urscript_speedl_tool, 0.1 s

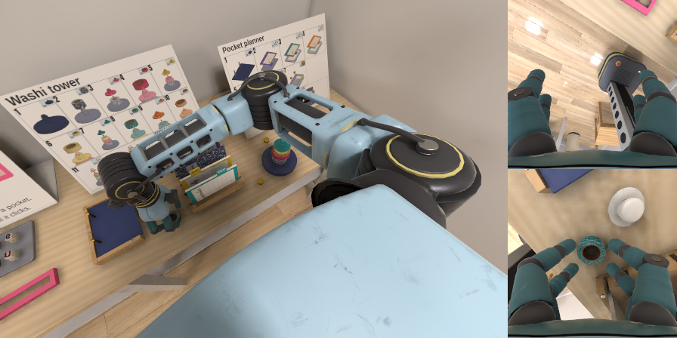R -231 523 168, 0 100 0, -13 0 99, 38, tips 18 -27 131, 19 27 131, -19 27 131, -19 -27 131. L -469 307 -181, 0 100 -1, 50 1 87, 112, tips 19 66 131, 19 -66 131, -19 -66 131, -19 66 131. Base. Head -40 59. Camera 556, 0 85 52, 100 0 0

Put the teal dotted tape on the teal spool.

speedl(in_tool([-0.005, 0.003, 0.025, 0.00, 0.00, 0.00]), a=5) # right
rq_move(180) # right
set_thumb([0.000, 0.052, 0.002]) # right
set_index([0.000, -0.045, 0.000]) # right
set_middle([0.000, -0.054, 0.007]) # right
set_ring([0.000, 0.053, 0.007]) # right
speedl(in_tool([0.000, 0.000, 0.000, 0.00, 0.00, 0.00]), a=5) # left
rq_move(0) # left
set_thumb([0.000, 0.000, 0.000]) # left
set_index([0.000, 0.000, 0.000]) # left
set_middle([0.000, 0.000, 0.000]) # left
set_ring([0.000, 0.000, 0.000]) # left
set_base([0.000, 0.000, 0.00])
set_head([0.00, 0.00])
